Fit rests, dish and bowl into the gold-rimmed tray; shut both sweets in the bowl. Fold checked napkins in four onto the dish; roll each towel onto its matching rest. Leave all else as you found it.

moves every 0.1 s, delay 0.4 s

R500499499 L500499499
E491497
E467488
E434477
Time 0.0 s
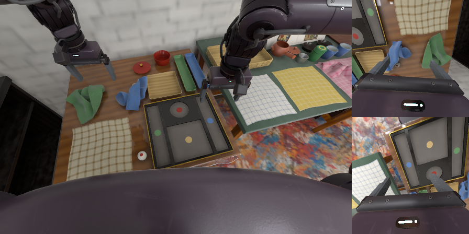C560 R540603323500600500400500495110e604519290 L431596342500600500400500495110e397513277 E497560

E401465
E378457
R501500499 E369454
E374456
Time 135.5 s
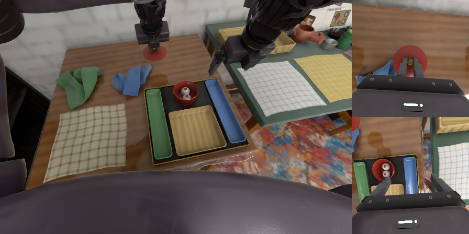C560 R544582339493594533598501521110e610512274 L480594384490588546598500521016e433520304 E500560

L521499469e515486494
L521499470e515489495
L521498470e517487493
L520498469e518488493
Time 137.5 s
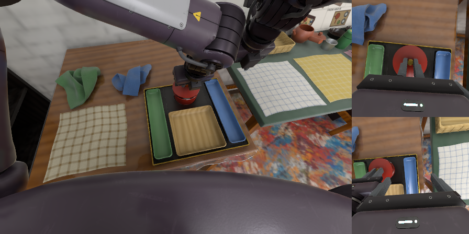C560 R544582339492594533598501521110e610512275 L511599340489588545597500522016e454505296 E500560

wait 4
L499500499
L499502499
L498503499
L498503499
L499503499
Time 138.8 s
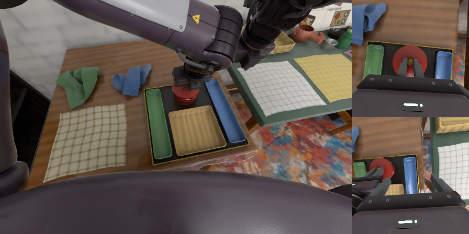C560 R544582339492594533598501521110e610512275 L511601341489588545597500522016e454506297 E500560

L499503499
L499503499
L499503499
L499499499
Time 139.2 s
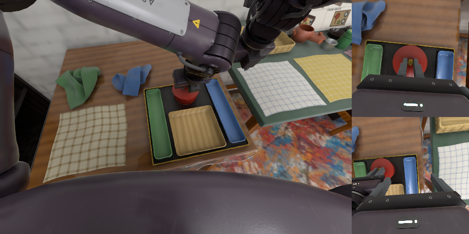C560 R544582339492594533598501521110e610512275 L511603341489588545597500522016e454507297 E500560

hold
hold
hold
hold
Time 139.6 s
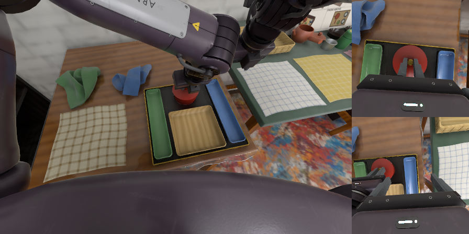C560 R544582339493594533598501521110e610512275 L511604341489588546597500522016e455508298 E500560

hold
L499500499500500500516
hold
hold
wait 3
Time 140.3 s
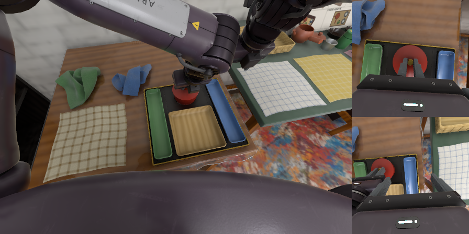C560 R544582339493594533598501521110e610512275 L511603341489588545597500522016e454508297 E500560

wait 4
L500490495
L501482490e500486490
L502478488e502481485
L502481489e502485487
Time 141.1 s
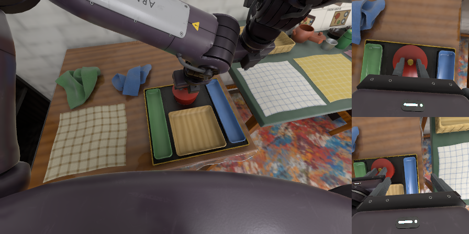C560 R544582339492594533598501521110e610512275 L511604341489588545597500522032e454508298 E500560

L501488494
L499496498
hold
hold
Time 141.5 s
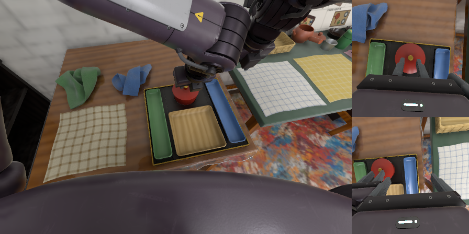C560 R544582339492594533598501521110e610512275 L512596337489588546598500522032e455502294 E500560

B499500501
B491504511
B478510528
B464515544
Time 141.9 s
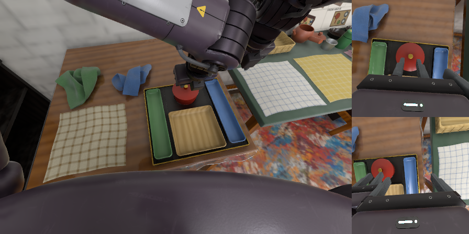C560 R544582339492594533598501521110e610512275 L512595336489588545598500522032e455500292 E500560

B457517553
B457517553
B464514544
B478509528
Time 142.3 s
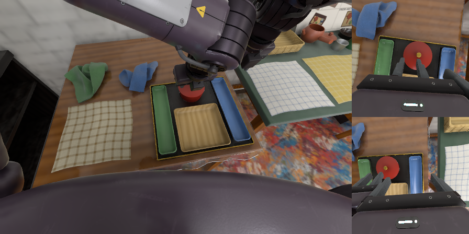C560 R543582338492594532598501521110e610512273 L511595335489589545597501522032e455500293 E500560

B493505510
B500512500
B501526499
B500541500
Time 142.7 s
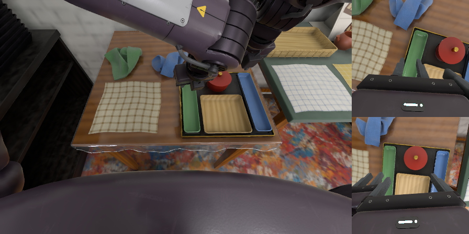C560 R544581340493594533598500521110e612512276 L512594337490588546598500522032e457500295 E500560

B498551501
B497555501
B498553501
B499546501
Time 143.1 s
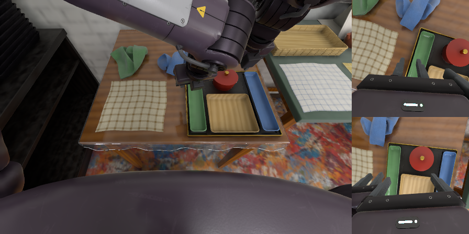C560 R543582339492594532598501521110e607511275 L511595336489588545597501522032e452500291 E500560

B499535500
B499519500
hold
hold
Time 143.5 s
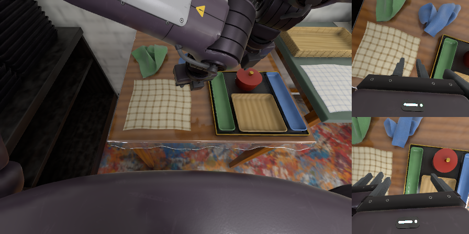C560 R544581339493594533598500521110e613512275 L512595337490588545598500522032e458500292 E500560

hold
hold
hold
hold
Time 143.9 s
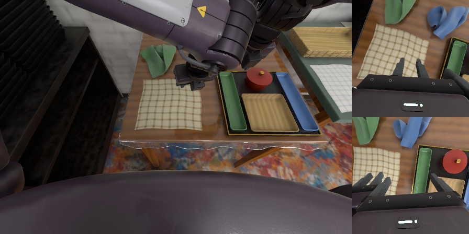C560 R544582339493594533598500521110e610512275 L512595336490588545598500522032e455500292 E500560

hold
hold
hold
hold
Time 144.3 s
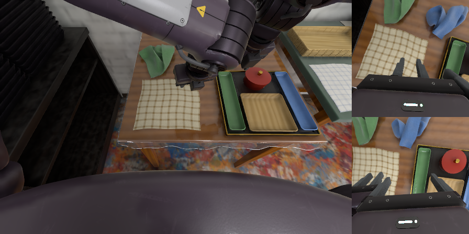C560 R544582339493594533598501521110e610512275 L512595336489588545597500522032e455500292 E500560

hold
R499500499e500498502 L499500499e501499502
Re500496503 Le503497504
Re500493504 Le504495505
Re501491505 Le504493506
Re501490505 Le505492507
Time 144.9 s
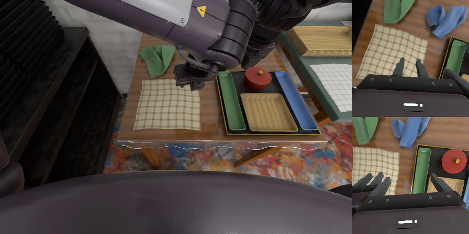C560 R544582339492594533598501521110e610512275 L512595336489588545597500522032e455500292 E500560

R499500499e501489506 Le506492507
Re500488506 Le506491507
Re500487506 Le506491507
R499499499e500488506 Le506492506
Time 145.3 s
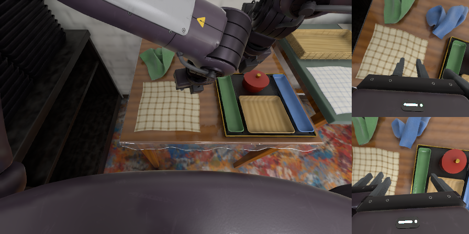C560 R544587339493594533598501521110e610513276 L512599336489588545597501522032e456502293 E500560

Re500490505 Le505493505
Re500492504 L499499499e504494504
Re500493503 Le503496504
R499498499
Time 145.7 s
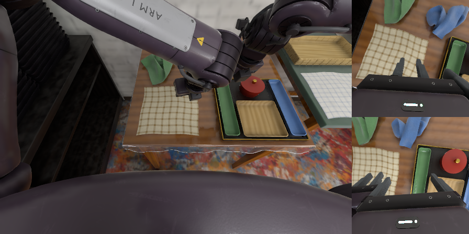C560 R544595339493594533598501521110e610516278 L512608336489588545597501522032e458507296 E500560

R499498499
hold
hold
hold
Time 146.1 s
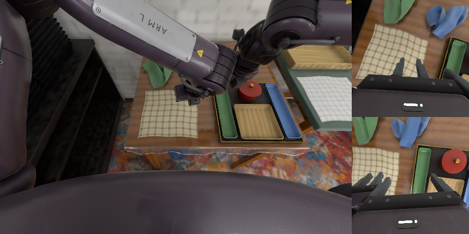C560 R544601339493594533598501521110e610518279 L512614336489588545597501522032e460510298 E500560

R498500501499504501497 L496499501499498498495
R496502502498508502500 L492500503499495497500
R493504504497512503497 L488501505498492495500
R493505506496515504497 L486501505497490494497
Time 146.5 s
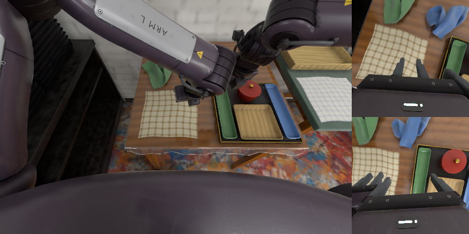C560 R544601339492594533598501521110e610518279 L512614336489588545597500522032e460510298 E500560

R493506506496516504497 L485502506497489494500
R493505505497516504500 L485502506497489494500
R493505505497516504497 L485501506497489494500
R493505506496516503500 L485501506497489495500
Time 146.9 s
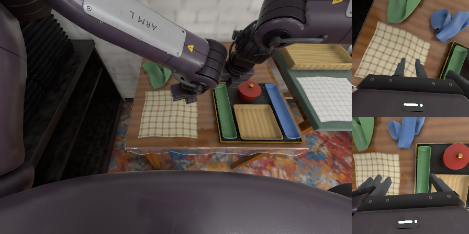C560 R542603341493595530600505507107e608519282 L508615338490590542595496531026e456510299 E500560

R493505506496516503497e487500512 L485501506497489495500
R493505505496516503500 L484501506497489495500
R493505505497516503497 L484502506496489495500
R493506506497517503497 L485502506496489495500
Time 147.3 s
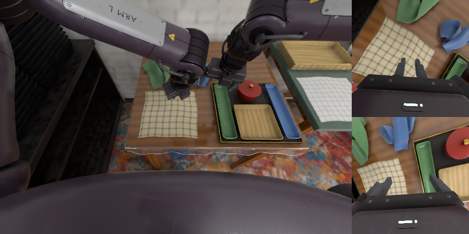C560 R539606344494596526598511481104e604520287 L502616341492593536588489547026e447512301 E500560

R493506506496517503497 L486501506497489495500
R493505506497516502497 L485501506497489496500e488504501
R493505505497516502500 L485502506496489496500e489504501
R493505505497516502497 L486502506497489496500
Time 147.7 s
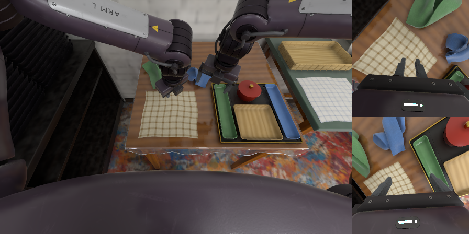C560 R537609346496598522589513457102e600521291 L496617344493595530577486562026e440515302 E500560

R493505506497516502500 L485502506497488496500
R493505506497517502497 L485501506496488496500
R493505506497517502500 L485501506496489497500
R493506505497516501497 L485501506496489497500
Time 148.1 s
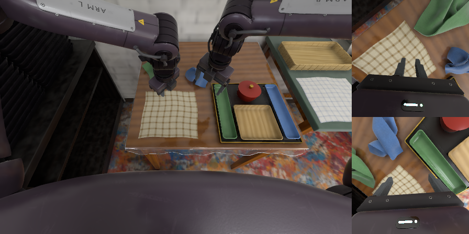C560 R534612349497599517575513435095e595523296 L490618347495597524565485575026e434517302 E500560

R494506505497516501500 L486501506496488497500
R493505506497517501497e484504508 L485501506496488497500
R493505506497517501500e482500507 L485502507496488497500
R494506506497516500497e482498506 L484503507496487498500
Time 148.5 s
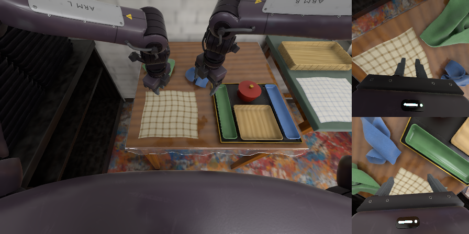C560 R531614352498599513556512418089e590526300 L483619350497598517550487586026e428520302 E500560

R494509506497516500500 L483506508496486498500
R493514505497516500497 L482511509495485498500
R491524505497515501500 L483520509495484498500
R491531506497514501497 L485525509496485499500
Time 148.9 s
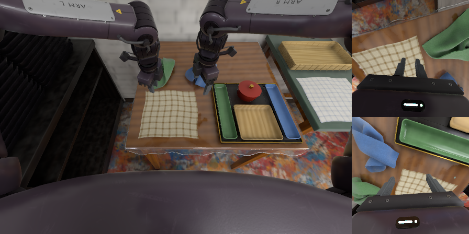C560 R528617355499600508532508406083e584527303 L477620354499599510532491594026e424522302 E500560

R493528505497511500500 L489522507497489500500
R495519502498507500497 L493515504498494500500
R498509500 L497506501499497500500
R500502499500501500497 L500501499e504500501
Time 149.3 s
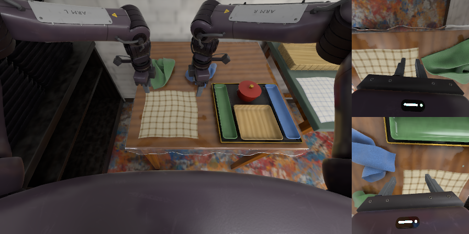C560 R525626358500600503509503400077e577532307 L469627358500600503509497600026e423528304 E500560

hold
R500499499501500500497
hold
R500499499500500500497
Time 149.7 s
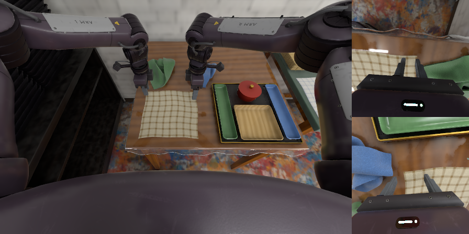C560 R523633359500600500500500400071e572538309 L467633360500600499500501600026e424533306 E500560

hold
R500499499500500500497
hold
R501500499500500500497
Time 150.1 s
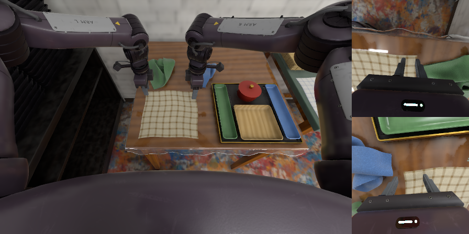C560 R523633359500600500500500400065e572538309 L467633360500600500500500600026e424533306 E500560

L501499498
R500499498500500500497
hold
R500499499500500500497
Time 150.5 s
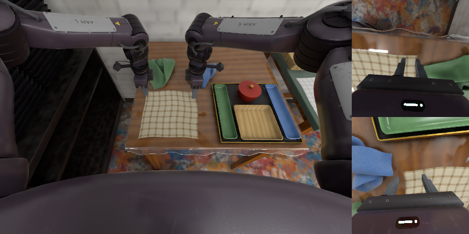C560 R523633359500600500500500400059e572538309 L467633360500600500500500600026e424533306 E500560

hold
R501500499500500500473
R501501499 L500500499
R501502499 L500502499
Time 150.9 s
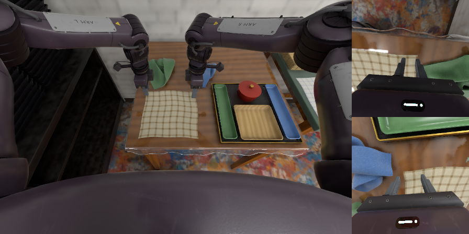C560 R523633359500600500500500400053e572538309 L467633360500600500500500600026e424533306 E500560

R500504498 L500505499
R500505498 L500506499501500500500
R500506499 L500506499
R500506499 L500506499
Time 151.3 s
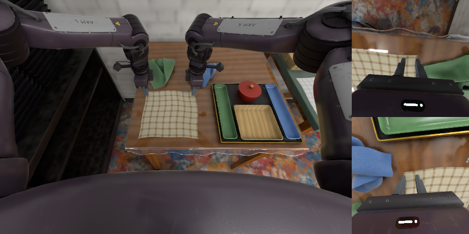C560 R523634359500600500500500400026e572539309 L467633360500600500500500600026e424533306 E500560

R500505499 L500505499
R501503499 L501503499
R501501498 L500501499
R501500498 L500500499
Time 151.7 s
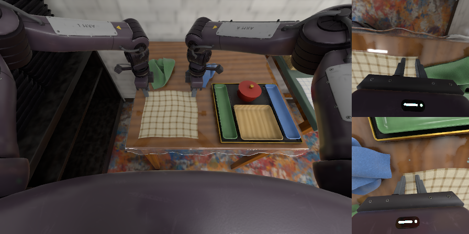C560 R523636359500600500500500400026e571540309 L467636360500600500500500600026e424534306 E500560

hold
hold
hold
R500500499 L500500499
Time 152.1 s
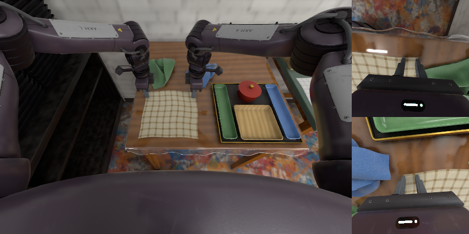C560 R523638359500600500500500400026e571541309 L467638360500600500500500600026e424535306 E500560

R500502499 L500501499
R500502499 L500503499
R501502499 L500503499
R501502499 L500503499
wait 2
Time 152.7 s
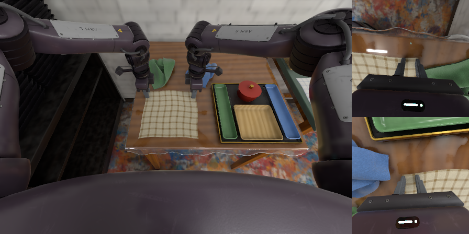C560 R523639359500600500500500400026e571541309 L467638360500600500500500600026e425536306 E500560

R500503499
hold
hold
R501502499
hold
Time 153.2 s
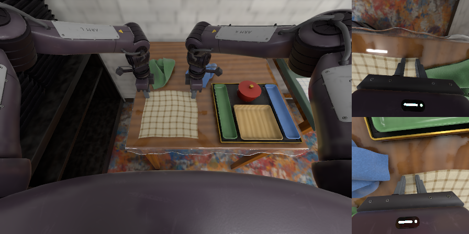C560 R523639360500600500500500400026e571542310 L467639360500600500500500600026e425536307 E500560

hold
hold
hold
R500502499500500500495 L500503499500500500495
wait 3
R501503499500500500495 L500502499500500500495
R501502499
R501502499500500500495 L500503499500500500495
hold
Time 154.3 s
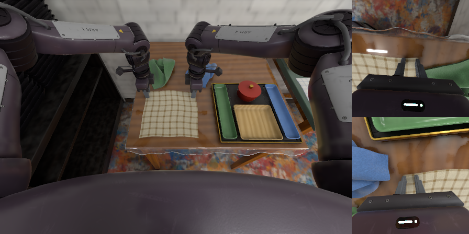C560 R523639360500600500500500400021e571542310 L467639360500600500500500600022e425536307 E500560

R501502499500500500497 L499503498500500501496
hold
R500503499500500500497 L500503498500500500497
hold
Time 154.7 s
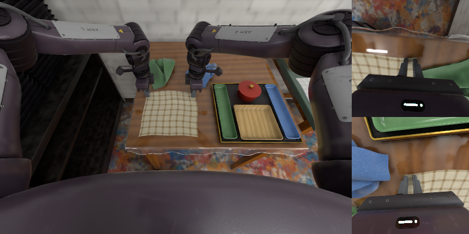C560 R523639360500600500500500400012e571542310 L467639360500600500500500600013e425536307 E500560

R500502499500500500497 L499503499500500500497
hold
hold
hold
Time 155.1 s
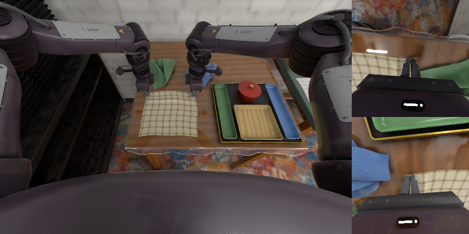C560 R523639360500600500500500400003e571542310 L467639360500600500500500600003e425536307 E500560

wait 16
R501500498 L499501498
R501497497 L499498498
R500492496501500500500 L500493496501500500500
R500488495503500500500 L500489494503500500500
R500488493504500500500 L500488493504500500500
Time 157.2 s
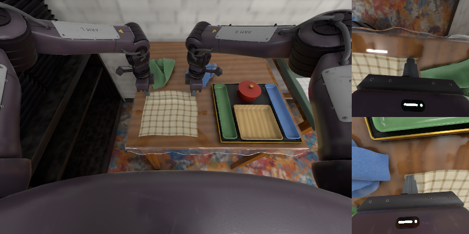C560 R523639360500600500500500400000e571542310 L467639360500600500501500600000e425536307 E500560

R500490493504500500500 L500489493504500500500
R500492495503500500500 L501492495503500500500
R501494497502500500500 L500495497502500500500
R500497498501500500500 L500497498501500500500
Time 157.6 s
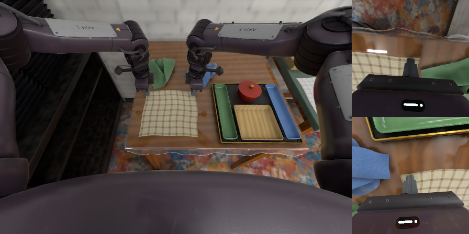C560 R523636358500600502500502400000e574540309 L467636358500600502501498600000e423534305 E500560

hold
hold
hold
R501501499500500500540 L500501499500500500540
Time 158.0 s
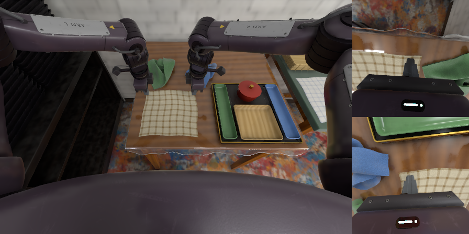C560 R523633356500600507500507400000e577538308 L467633357500600507501493600000e419532304 E500560

R501503499499500500540 L500503499499500500540
R500505500498500500540 L501505500498500500540
R500506500498500500540 L501505500498500500540
R500506499498500500537 L501506499498500500540
R500506499498500500500 L500506499498500500540
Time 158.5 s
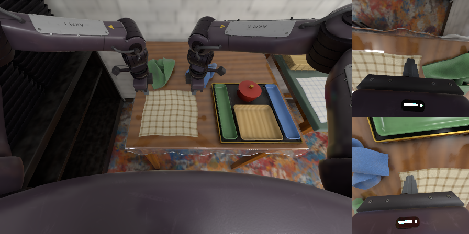C560 R523633356500600507500507400000e578538308 L467633357500600507500493600000e419532304 E500560

R500506500498500500500 L500505500498500500531
R500505500497500500500 L500505500498500500500
R500504499 L501505500498500500500
R500503499499500500500 L501503499
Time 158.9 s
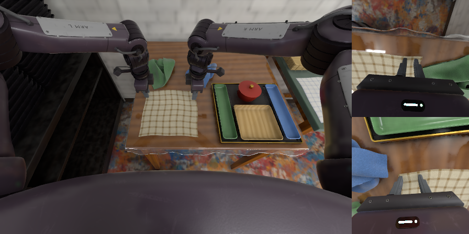C560 R523635356500600504500504400048e576539308 L467635357500600504500496600025e421534305 E500560

R501501499
hold
hold
hold
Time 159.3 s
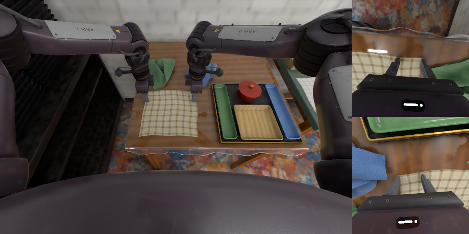C560 R523638357500600500500500400056e574541309 L467638357500600501501499600056e423535306 E500560

L500500499
R500501499 L500501499
R500502499 L500502499
R500502499 L500503499
R501503499
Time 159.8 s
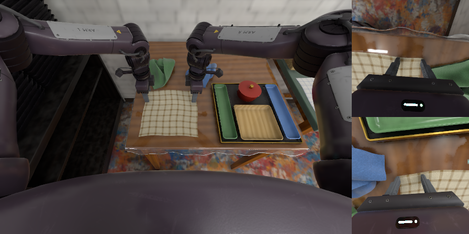C560 R523638357500600500500500400056e573542309 L467638357500600501500499600056e423536306 E500560

L500504499
hold
hold
L500503499
